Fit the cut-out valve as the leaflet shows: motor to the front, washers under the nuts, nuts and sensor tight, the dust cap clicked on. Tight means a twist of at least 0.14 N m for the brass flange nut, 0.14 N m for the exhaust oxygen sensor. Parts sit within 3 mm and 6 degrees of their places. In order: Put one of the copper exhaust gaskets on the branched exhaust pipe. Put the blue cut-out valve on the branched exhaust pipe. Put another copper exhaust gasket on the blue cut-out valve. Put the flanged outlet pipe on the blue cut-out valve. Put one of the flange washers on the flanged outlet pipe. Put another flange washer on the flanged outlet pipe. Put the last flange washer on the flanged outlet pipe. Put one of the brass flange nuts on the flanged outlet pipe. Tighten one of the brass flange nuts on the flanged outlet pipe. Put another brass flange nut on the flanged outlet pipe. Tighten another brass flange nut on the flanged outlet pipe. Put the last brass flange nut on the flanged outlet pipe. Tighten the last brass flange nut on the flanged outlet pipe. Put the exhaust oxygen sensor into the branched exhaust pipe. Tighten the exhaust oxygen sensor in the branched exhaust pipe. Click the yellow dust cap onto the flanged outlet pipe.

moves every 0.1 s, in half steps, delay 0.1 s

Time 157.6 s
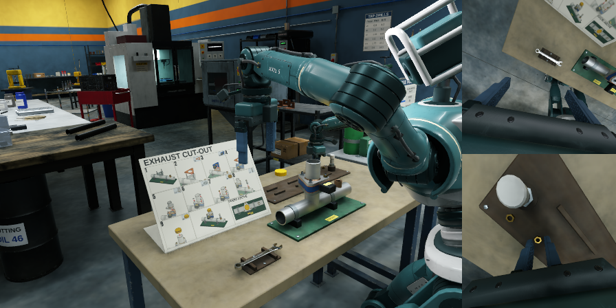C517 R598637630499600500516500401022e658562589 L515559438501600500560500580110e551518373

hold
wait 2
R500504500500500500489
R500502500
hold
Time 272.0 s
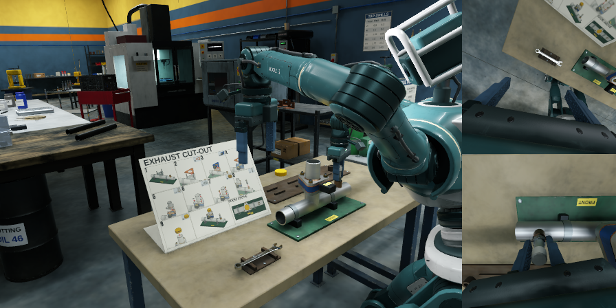C517 R598616545500600500437500422030e658550589 L515559438501600500560500580110e551518373

R500500498500392500500e502500502
R500500498500390500500
R500500498500390500500
R500500500498392500500e502500500
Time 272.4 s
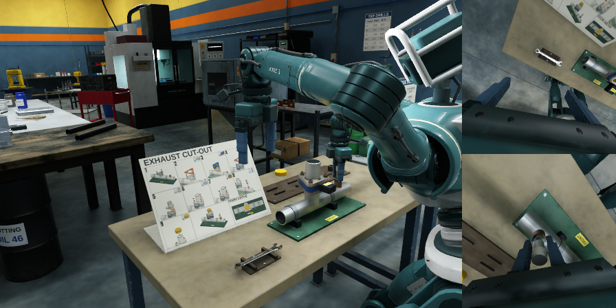C517 R598616544500600500522500403030e658550589 L515559438501600500560500580110e551518373

R500500500498392500500
R500500500500392500500
R502500500500392500500
R502500500500392500500e498498498
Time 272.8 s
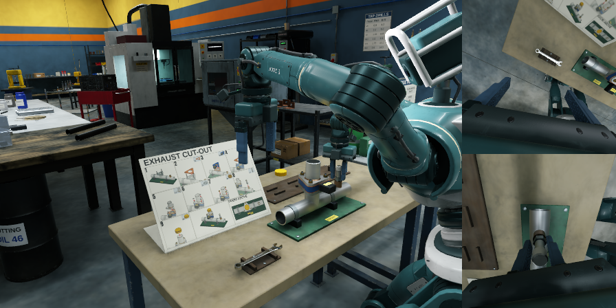C517 R598616544500600500586500448030e658551589 L515559438501600500560500580110e551518373

R502500500500390500500
R502500498500390500500
R502500500498392498500
R500500500498392498500e502498502
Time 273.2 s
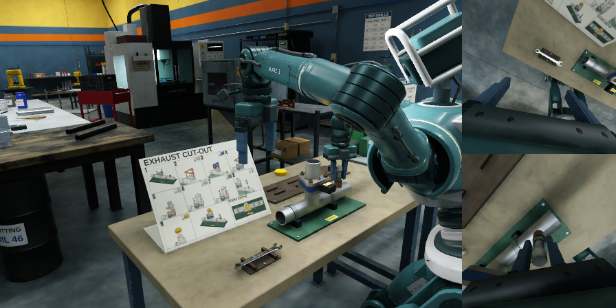C517 R598616544500600500599500516030e658551589 L515559438501600500560500580110e551518373

R500500500500392500500
R500500500500390500500
R502500502500390500500
R500500502498392500500e506498502
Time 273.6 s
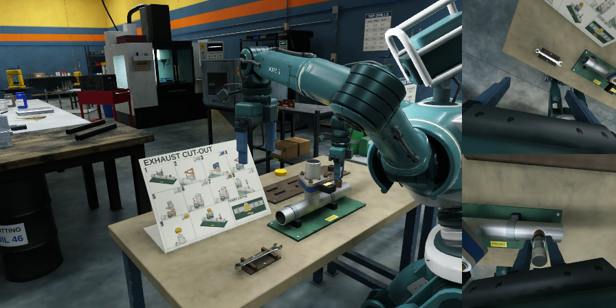C517 R598616544500600500548500588030e658552589 L515559438501600500560500580110e551518373

R500500502498400500500
R500500500500436500500
hold
R500500500500496500500
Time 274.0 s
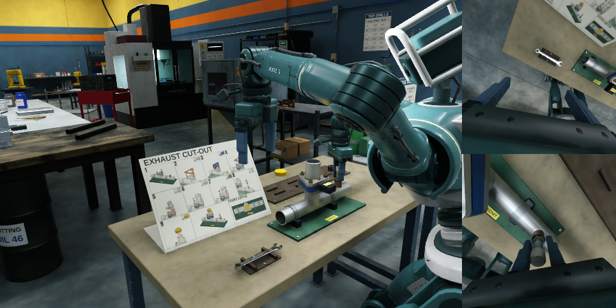C517 R599616544500600500483500599030e659552589 L515559438501600500560500580110e551518373

hold
hold
R500500500500546500489
R500500498502590500500
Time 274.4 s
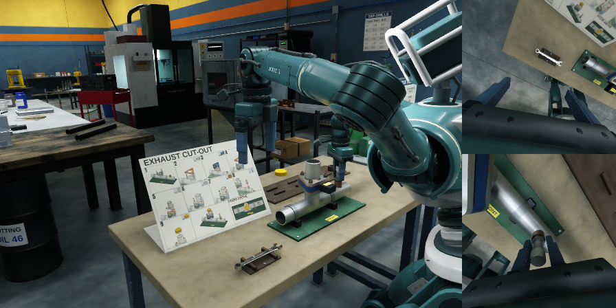C517 R599616544500600500481500598030e659552589 L515559438501600500560500580110e551518373

R500500498502608500500e498494500
R500502500500608500500
R500502500502608500500
R498502500502608500500e494496498
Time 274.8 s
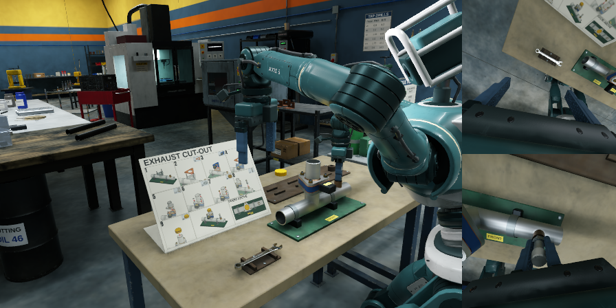C517 R599616544500600500542500591022e658552589 L515559438501600500560500580110e551518373

R498502500502608500500
R498502500502610500500
R498502500502610500500
R498502500502608500500e494496498
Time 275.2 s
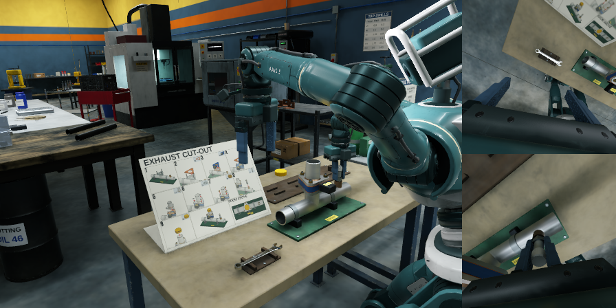C517 R598616544500600500597500523022e658551589 L515559438501600500561500580110e551518374

R498502500502608498500
R498502500502610498500
R498502502502610498500e494492498
R496502502502608498500
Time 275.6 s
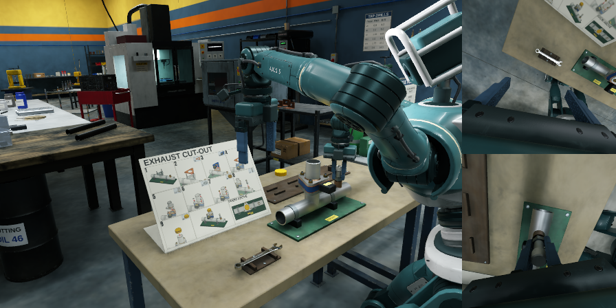C517 R598616544500600500584500446022e658551589 L515559438501600500560500580110e551518373

R496502502502608498500
R496502502500608500500
R498502502500610500500e498494498
R498502502500610500500
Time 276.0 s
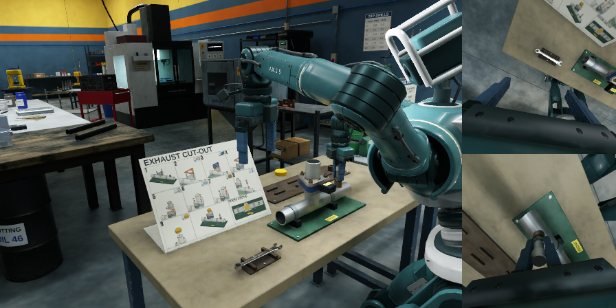C517 R598616544500600500519500402022e658551589 L515559438501600500560500580110e551518373

R498502504500608500500
R498502504502608498500
R498502504502610498500
R498502504500610500500e502496500
